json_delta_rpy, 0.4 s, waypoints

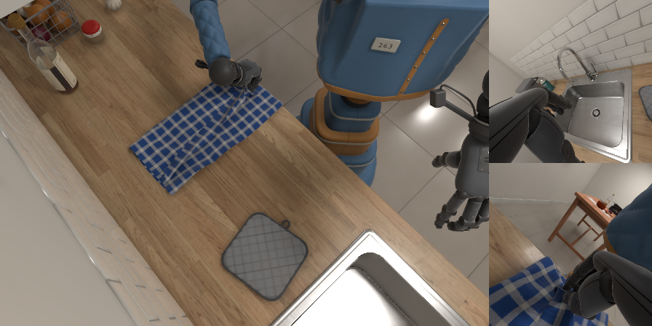R 130 -422 45, -1 2 -100, -82 58 2, 0, tips 18 45 120, 24 57 125, 6 56 124, -13 52 121. L 563 -28 365, 1 0 -100, -100 0 -1, 96, tips 17 13 122, 29 -105 124, 6 -107 125, -18 -107 121. Camera 784 -379 990, -38 -2 -92, -6 100 0

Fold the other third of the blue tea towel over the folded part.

{"right": {"position": {"x": 19.1, "y": 18.7, "z": 57.4}, "rotation": {"roll": 0.0, "pitch": 0.5, "yaw": -1.5}, "thumb": {"thumb_x": 4.9, "thumb_y": 30.6, "thumb_z": -17.8}, "index": {"index_x": -2.0, "index_y": -24.7, "index_z": -11.2}, "middle": {"middle_x": 0.0, "middle_y": -11.4, "middle_z": -4.9}, "ring": {"ring_x": 0.0, "ring_y": -1.4, "ring_z": 0.0}}, "left": {"position": {"x": -0.3, "y": 0.8, "z": 0.2}, "thumb": {"thumb_x": -0.2, "thumb_y": 0.1, "thumb_z": 0.0}, "index": {"index_x": 0.1, "index_y": -1.7, "index_z": -0.2}, "middle": {"middle_x": 0.0, "middle_y": 0.4, "middle_z": 0.0}, "ring": {"ring_x": -0.4, "ring_y": 0.6, "ring_z": 0.1}}}
